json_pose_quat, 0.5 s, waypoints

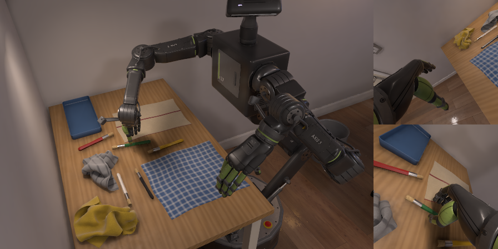R 496 -137 827, 0 1 -100, -21 -98 -1, 38, tips 15 20 124, 21 73 125, 4 74 125, -12 74 122, -28 76 110. L 338 457 1065, 0 0 -100, -100 0 0, 96, tips 15 12 123, 21 -106 124, 4 -106 125, -13 -107 122, -28 -104 102. Base. Camera 677 915 1672, -31 -73 -60, -91 42 -4
{"right": {"position": [0.496, -0.137, 0.827], "rotation": [0.004, -0.994, 0.108, 0.001], "gripper": 0.038, "thumb": [0.015, 0.020, 0.124], "index": [0.021, 0.073, 0.125], "middle": [0.004, 0.074, 0.125], "ring": [-0.012, 0.074, 0.122], "little": [-0.028, 0.076, 0.110]}, "left": {"position": [0.338, 0.457, 1.065], "rotation": [0.001, 0.707, -0.707, 0.000], "gripper": 0.096, "thumb": [0.015, 0.012, 0.123], "index": [0.021, -0.106, 0.124], "middle": [0.004, -0.106, 0.125], "ring": [-0.013, -0.107, 0.122], "little": [-0.028, -0.104, 0.102]}, "base": [0.000, 0.000, 0.000]}

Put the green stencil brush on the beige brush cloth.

{"right": {"position": [0.497, -0.138, 0.794], "rotation": [0.003, -0.994, 0.108, -0.004], "index": [0.021, 0.074, 0.125]}}
